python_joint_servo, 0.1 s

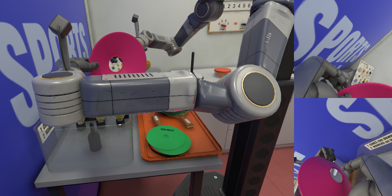R joints 55 52 -88 106 93 -28 58, 459 35 336, -20 98 -7, 96 18 -21, 93, tips 15 -8 124, 24 99 126, 7 102 126, -9 40 66, -21 39 59. L joints 41 58 -48 47 125 -88 -2, 562 173 333, -46 -88 -11, -88 47 -4, 1, tips 15 -37 124, 24 -52 125, 6 -53 125, -10 -43 56, -22 -42 51. Torso joints 688. Base. Camera 450 653 435, -7 -91 -40, -100 9 -3
right.servo_j([0.962, 0.901, -1.544, 1.857, 1.615, -0.494, 1.010])
right.gripper.move(0.093)
right.move_thumb(0.015, -0.008, 0.124)
right.move_index(0.024, 0.099, 0.126)
right.move_middle(0.007, 0.102, 0.126)
right.move_ring(-0.009, 0.040, 0.066)
right.move_little(-0.021, 0.039, 0.059)
left.servo_j([0.710, 1.006, -0.835, 0.826, 2.182, -1.541, -0.042])
left.gripper.move(0.001)
left.move_thumb(0.015, -0.037, 0.124)
left.move_index(0.024, -0.052, 0.125)
left.move_middle(0.006, -0.053, 0.125)
left.move_ring(-0.010, -0.043, 0.056)
left.move_little(-0.022, -0.042, 0.051)
torso.move(0.688)
base.move(0.000, 0.000, 0.000)

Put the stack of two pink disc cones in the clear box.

right.servo_j([0.944, 0.908, -1.583, 1.882, 1.478, -0.431, 1.149])
right.gripper.move(0.094)
right.move_index(0.024, 0.102, 0.125)
right.move_middle(0.007, 0.102, 0.125)
right.move_ring(-0.009, 0.040, 0.065)
left.servo_j([0.710, 1.006, -0.835, 0.826, 2.182, -1.542, -0.041])
left.gripper.move(0.000)
left.move_thumb(0.016, -0.047, 0.121)
left.move_index(0.023, -0.047, 0.123)
left.move_middle(0.006, -0.047, 0.123)
left.move_ring(-0.011, -0.043, 0.056)
left.move_little(-0.021, -0.041, 0.051)
